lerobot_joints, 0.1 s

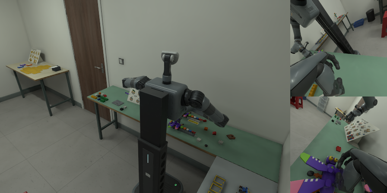R joints 31 41 -63 103 -125 44 166, 360 44 853, -1 0 -100, 29 96 0, 3, tips 17 31 108, 25 57 109, 6 45 64, -13 42 57. L joints 17 72 -24 73 105 -104 -130, 394 521 924, -1 -2 -100, 59 81 -2, 13, tips 17 -26 108, 26 -67 109, 6 -44 75, -13 -41 67. Torso joints 760. Base. Camera -986 -601 1889, 70 54 -46, 61 -79 0
{"right_j1.pos": 30.7, "right_j2.pos": 41.0, "right_j3.pos": -63.4, "right_j4.pos": 103.4, "right_j5.pos": -125.2, "right_j6.pos": 44.4, "right_j7.pos": 165.9, "right_grip.pos": 3, "right_thumb_x.pos": 16.9, "right_thumb_y.pos": 31.3, "right_thumb_z.pos": 107.7, "right_index_x.pos": 24.9, "right_index_y.pos": 57.3, "right_index_z.pos": 109.4, "right_middle_x.pos": 5.6, "right_middle_y.pos": 44.8, "right_middle_z.pos": 63.7, "right_ring_x.pos": -13.5, "right_ring_y.pos": 42.2, "right_ring_z.pos": 56.7, "left_j1.pos": 17.0, "left_j2.pos": 72.4, "left_j3.pos": -24.4, "left_j4.pos": 73.2, "left_j5.pos": 105.3, "left_j6.pos": -103.7, "left_j7.pos": -130.0, "left_grip.pos": 14, "left_thumb_x.pos": 17.0, "left_thumb_y.pos": -25.7, "left_thumb_z.pos": 107.7, "left_index_x.pos": 25.8, "left_index_y.pos": -67.3, "left_index_z.pos": 109.5, "left_middle_x.pos": 5.6, "left_middle_y.pos": -44.1, "left_middle_z.pos": 74.6, "left_ring_x.pos": -13.1, "left_ring_y.pos": -40.6, "left_ring_z.pos": 66.6, "t1.pos": 760.5, "forward.pos": 0.0, "left.pos": 0.0, "turn_left.pos": 0.0}

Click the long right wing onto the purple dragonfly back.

{"right_j1.pos": 28.7, "right_j2.pos": 39.8, "right_j3.pos": -61.7, "right_j4.pos": 102.6, "right_j5.pos": -125.8, "right_j6.pos": 45.2, "right_j7.pos": 164.1, "right_grip.pos": 0, "right_thumb_x.pos": 18.5, "right_thumb_y.pos": 40.6, "right_thumb_z.pos": 103.9, "right_index_x.pos": 23.9, "right_index_y.pos": 48.5, "right_index_z.pos": 104.4, "right_middle_x.pos": 5.6, "right_middle_y.pos": 44.8, "right_middle_z.pos": 63.7, "right_ring_x.pos": -13.3, "right_ring_y.pos": 41.5, "right_ring_z.pos": 57.4, "left_j1.pos": 17.0, "left_j2.pos": 72.3, "left_j3.pos": -24.5, "left_j4.pos": 73.0, "left_j5.pos": 105.2, "left_j6.pos": -103.6, "left_j7.pos": -130.1, "left_grip.pos": 14, "left_thumb_x.pos": 17.4, "left_thumb_y.pos": -25.2, "left_thumb_z.pos": 108.2, "left_index_x.pos": 25.9, "left_index_y.pos": -67.4, "left_index_z.pos": 109.5, "left_middle_x.pos": 5.6, "left_middle_y.pos": -43.9, "left_middle_z.pos": 74.2, "left_ring_x.pos": -13.2, "left_ring_y.pos": -40.8, "left_ring_z.pos": 66.7, "t1.pos": 761.6, "forward.pos": 0.0, "left.pos": 0.0, "turn_left.pos": 0.0}
